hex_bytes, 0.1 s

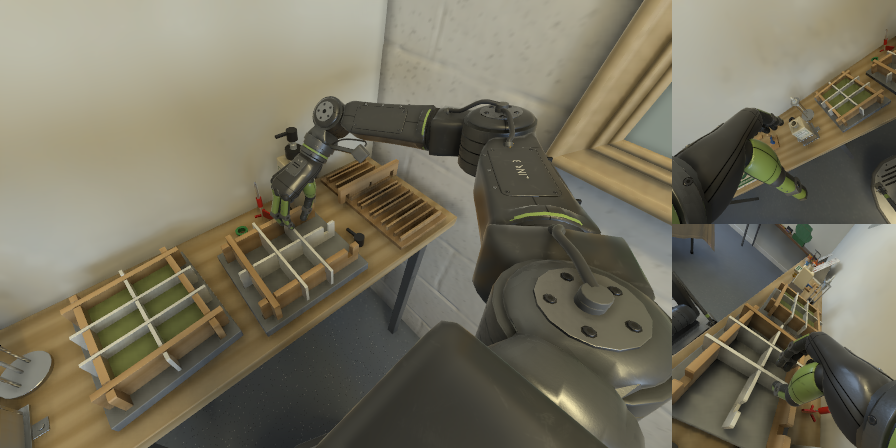R -86 475 456, -6 99 -11, -76 -12 -64, 22, tips 15 28 124, 24 64 125, 7 65 125, -10 41 65, -22 39 59. L -346 164 -77, 0 100 0, 66 0 -75, 96, tips 15 12 123, 21 -106 124, 4 -106 125, -13 -107 122, -28 -104 102. Base. Head -41 47. Camera 1340, 0 73 68, 100 0 0

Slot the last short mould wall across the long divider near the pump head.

7F976D7D78037EE8D5C57800800800800800800800800800800800800800800800800800800800800800000800800800800800800800800800800800800800800800800800800800800
